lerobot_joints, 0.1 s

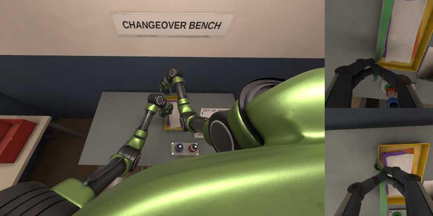R joints 11 19 83 40 -94 104, 598 -253 175, 0 1 -100, -34 -94 0, 0, tips 0 8 139, 12 17 146, -12 18 145. L joints -44 17 87 36 -86 117, 407 -184 176, 0 0 -100, -34 -94 0, 0, tips 0 -6 140, 12 -18 144, -12 -18 145. Torso joints 814. Base. Head -22 62. Camera 94 -26 951, 43 -17 -88, -37 -93 0
{"right_j1.pos": 11.3, "right_j2.pos": 19.2, "right_j3.pos": 83.0, "right_j4.pos": 39.8, "right_j5.pos": -94.0, "right_j6.pos": 104.5, "right_grip.pos": 0, "right_thumb_x.pos": 0.0, "right_thumb_y.pos": 7.6, "right_thumb_z.pos": 138.9, "right_index_x.pos": 11.5, "right_index_y.pos": 17.0, "right_index_z.pos": 145.8, "right_middle_x.pos": -11.5, "right_middle_y.pos": 17.6, "right_middle_z.pos": 144.5, "left_j1.pos": -44.2, "left_j2.pos": 16.5, "left_j3.pos": 86.9, "left_j4.pos": 35.9, "left_j5.pos": -85.5, "left_j6.pos": 117.0, "left_grip.pos": 0, "left_thumb_x.pos": 0.0, "left_thumb_y.pos": -5.6, "left_thumb_z.pos": 139.7, "left_index_x.pos": 11.5, "left_index_y.pos": -18.0, "left_index_z.pos": 144.4, "left_middle_x.pos": -11.5, "left_middle_y.pos": -17.8, "left_middle_z.pos": 144.6, "t1.pos": 814.2, "forward.pos": 0.0, "left.pos": 0.0, "turn_left.pos": 0.0, "pan.pos": -21.9, "tilt.pos": 62.0}

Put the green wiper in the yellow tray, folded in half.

{"right_j1.pos": 12.9, "right_j2.pos": 18.7, "right_j3.pos": 81.2, "right_j4.pos": 39.6, "right_j5.pos": -93.1, "right_j6.pos": 101.7, "right_grip.pos": 0, "right_thumb_x.pos": 0.0, "right_thumb_y.pos": 22.3, "right_thumb_z.pos": 128.4, "right_index_x.pos": 11.5, "right_index_y.pos": -5.4, "right_index_z.pos": 136.2, "right_middle_x.pos": -11.5, "right_middle_y.pos": 3.4, "right_middle_z.pos": 138.5, "left_j1.pos": -45.5, "left_j2.pos": 17.1, "left_j3.pos": 83.4, "left_j4.pos": 35.9, "left_j5.pos": -82.2, "left_j6.pos": 116.4, "left_grip.pos": 0, "left_thumb_x.pos": 0.0, "left_thumb_y.pos": -22.2, "left_thumb_z.pos": 128.0, "left_index_x.pos": 11.5, "left_index_y.pos": -0.6, "left_index_z.pos": 137.6, "left_middle_x.pos": -11.5, "left_middle_y.pos": -0.9, "left_middle_z.pos": 137.7, "t1.pos": 814.2, "forward.pos": 0.0, "left.pos": 0.0, "turn_left.pos": 0.0, "pan.pos": -21.9, "tilt.pos": 62.0}
